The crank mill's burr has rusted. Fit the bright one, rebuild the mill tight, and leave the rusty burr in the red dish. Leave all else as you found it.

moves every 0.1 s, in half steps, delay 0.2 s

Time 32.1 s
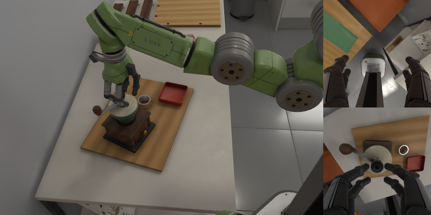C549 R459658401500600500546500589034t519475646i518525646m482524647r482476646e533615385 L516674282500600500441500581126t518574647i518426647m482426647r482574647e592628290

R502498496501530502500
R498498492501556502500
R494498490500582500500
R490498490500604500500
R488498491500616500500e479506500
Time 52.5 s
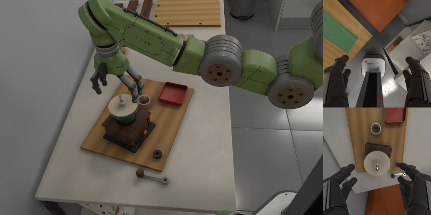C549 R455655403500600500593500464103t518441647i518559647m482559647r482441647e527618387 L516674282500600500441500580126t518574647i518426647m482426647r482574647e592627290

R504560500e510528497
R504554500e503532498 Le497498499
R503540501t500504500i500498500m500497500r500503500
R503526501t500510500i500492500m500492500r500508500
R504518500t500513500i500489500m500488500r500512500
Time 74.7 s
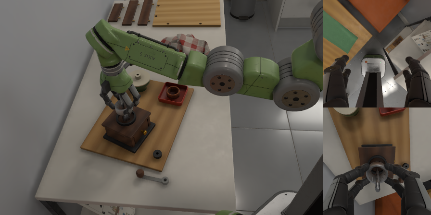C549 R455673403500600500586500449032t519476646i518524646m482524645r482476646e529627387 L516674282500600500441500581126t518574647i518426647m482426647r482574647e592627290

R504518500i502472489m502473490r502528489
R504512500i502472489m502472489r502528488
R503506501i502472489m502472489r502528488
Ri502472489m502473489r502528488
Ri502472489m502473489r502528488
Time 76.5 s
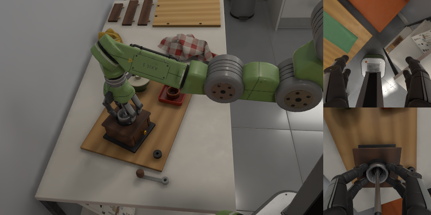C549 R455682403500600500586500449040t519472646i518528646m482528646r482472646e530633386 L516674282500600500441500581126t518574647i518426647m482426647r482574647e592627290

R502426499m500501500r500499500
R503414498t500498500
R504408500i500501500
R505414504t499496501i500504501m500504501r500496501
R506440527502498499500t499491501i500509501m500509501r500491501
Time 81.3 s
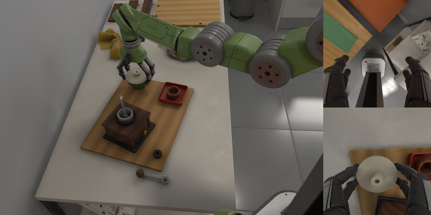C549 R461688457500600500593500464078t519453647i518546647m482547647r482452647e526625413 L516674282500600500441500581126t518574647i518426647m482426647r482574647e592627290

R498402439r500518499
R495404438i500485499m500483499
R495402438
R495406434t500509499m500484499r500517499
R495412427
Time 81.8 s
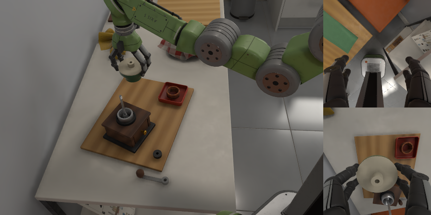C549 R460666443499600501593501464077t519453647i518546647m482547647r482452647e527619406 L516674282500600500441500580126t518574647i518426647m482426647r482574647e592627290

R493426414
R493442403
R492462397t499508500i500487499m500485499r500515499
R491480399t499507500i500488499m500486499
R494490416m500487499r500514499
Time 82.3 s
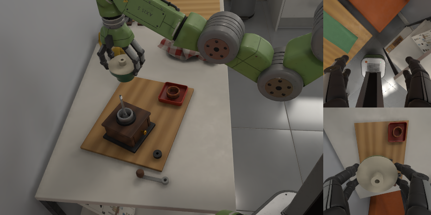C549 R458647422499600501593501464077t519453647i518546647m482547647r482452647e527608397 L516674282500600500441500580126t518574647i518426647m482426647r482574647e592627290

R496496436i500489500
R499496457
R500498472
hold
R504496495
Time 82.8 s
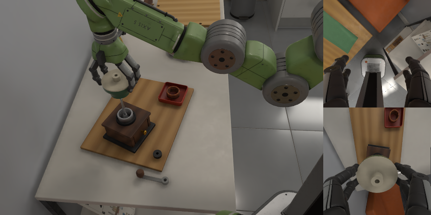C549 R456646404500600500593500464078t518453647i518547647m482547647r482452647e528608388 L516674282500600500441500581126t518574647i518426647m482426647r482574647e592627290

hold
Ri500487499m500486499r500515500
hold
hold
R503520501
R501542502i500489500
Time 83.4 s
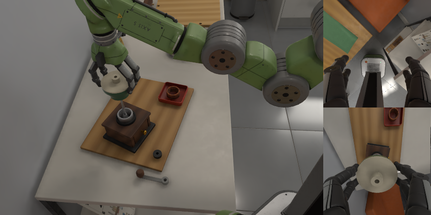C549 R456646403500600500593500464078t518452647i518546647m482547647r482452647e528608387 L516674282500600500441500580126t518574647i518426647m482426647r482574647e592627290

R503556501
R502552499
R503542498
R503532498
R504528500
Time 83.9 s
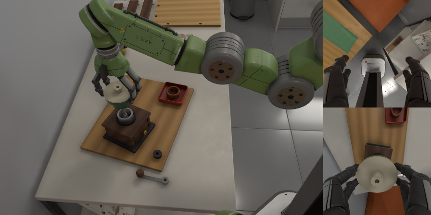C549 R455658403500600500593500464078t518452647i518546647m482547647r482452647e528616387 L516674282500600500441500580126t518574647i518426647m482426647r482574647e592627290

R504530500
R504536500
R503538501
R503532501
R504522500
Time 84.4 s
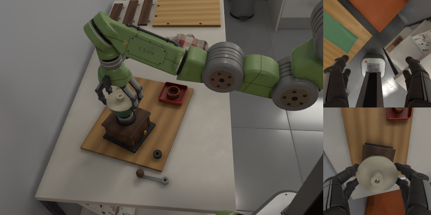C549 R455668403500600500593500464078t518452647i518546647m482547647r482452647e529624387 L516674282500600500441500580126t518574647i518426647m482426647r482574647e592627290

R503512498t500508500i500488499
R503508498
hold
hold
hold
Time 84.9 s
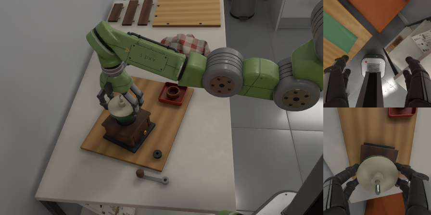C549 R455672403500600500593500464078t519453647i518546647m482547647r482452647e529627387 L516674282500600500441500581126t518574647i518426647m482426647r482574647e592627290

Rt500506500i500491500m500490500r500511500
Rt500502500i500497500m500497500r500504500
Rt500499500i500501500m500501500r500499500
Rt500499500i500501500m500501500r500499500
Rt500498500i500502500m500502500r500498500
Rt500497500i500502500m500502500r500498500
Rt500497500i500503500m500503500r500497500
Rm500502500r500498500
R504494500i500502500r500499500
R504478500r500501500
R503458498
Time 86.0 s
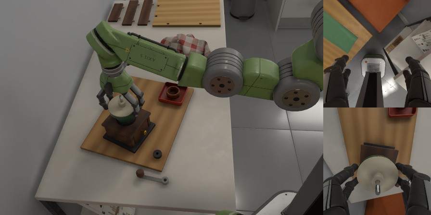C549 R455672403500600500593500464086t519448647i518550647m482551647r482448647e529627387 L516674282500600500441500580126t518574647i518426647m482426647r482574647e592627290

R506450490
R510454476t500503500i500499500m500498500r500501500
R514472448500498500500t500509500i500493500m500493500r500507500
R520488422500496500500t500512500i500489500m500489500r500511500e519496464
R525504406500494500500i500489500m500489500r500511500e523506459
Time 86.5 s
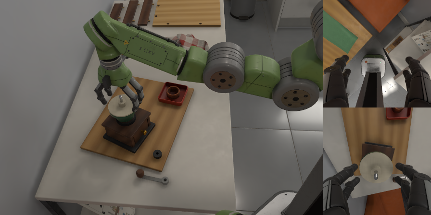C549 R456663400499600500593501464086t519449647i518551647m482551647r482449647e530622384 L516674282500600500441500580126t518574647i518426647m482426647r482574647e592627290

R525512403t500506500i500489500m500489500r500511500
R525530406500496500500t500503500i500488500m500488500r500512500
R521544412499494498500t500506500i500488500m500488500r500512500
R519562420499494498500t500510500i500494500m500494500r500511500
R519572427t500512500i500494500m500494500r500506500
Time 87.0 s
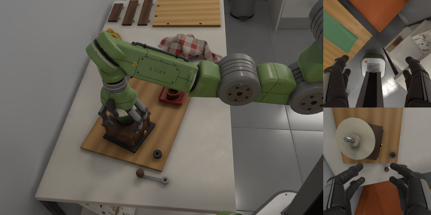C549 R461666378499600501595501468059t519461647i518536647m482536647r482463647e536625376 L516674282500600500441500580126t518574647i518426647m482426647r482574647e592627290

R516578436500496500500t500503499i500494499m500494499r500506499
R516578443t500509497i500482495m500482495r500516495
R514568460498496501500t500503499i500496499m500496499r500504499
R509556479t500510498i500490497m500491497r500511497
R504540491t500499501i500508502m500508502r500492502
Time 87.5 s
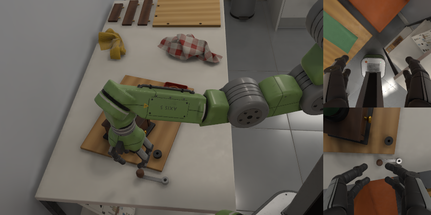C549 R465686359500600501596500472030t519474645i518520645m482520645r482480645e541640368 L516674282500600500441500581126t518574647i518426647m482426647r482574647e592627290

R503528498
R503512501
Rt500498501
hold
hold
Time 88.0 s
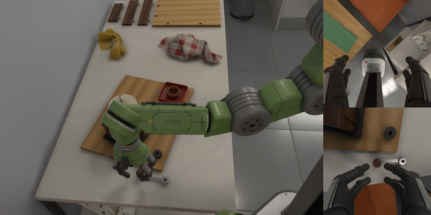C549 R466695357500600500596500473034t519475646i518525646m482525646r482475646e541644368 L516674282500600500441500581126t518574647i518426647m482426647r482574647e592627290

hold
R502512496500498500500
R501526493
R502530495500498500500
R502528496t500503500i500498500m500498500r500502500
R503522498t500505500i500495500m500496500r500504500
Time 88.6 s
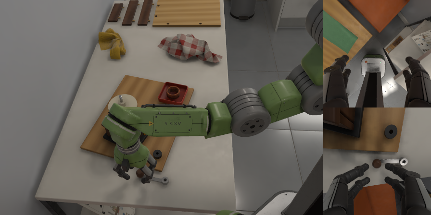C549 R465698356500600500596500473036t519474647i518526646m482526646r482474646e541646368 L516674282500600500441500580126t518574647i518426647m482426647r482574647e592627290

R503514501t500505500
R503510501t500505500i500495500m500496500r500504500
R503506501501500502500t500505500i500495500m500496500r500504500
Rt500505500m500496500r500504500
Rt499500500i500500501m500496500r500504500
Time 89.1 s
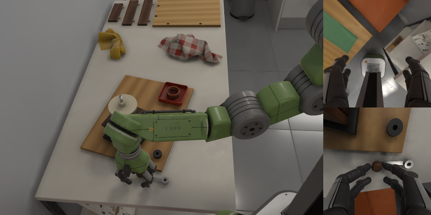C549 R465703356500600500597500474026t519480647i518521646m482522646r482478646e542647368 L516674282500600500441500580126t518574647i518426647m482426647r482574647e592627290

Ri500501500m500496501r500504501
Rm500496500r500504500
Rm500495500r500505500
Rm500495500r500506500
Rt501500500m500495500r500505500
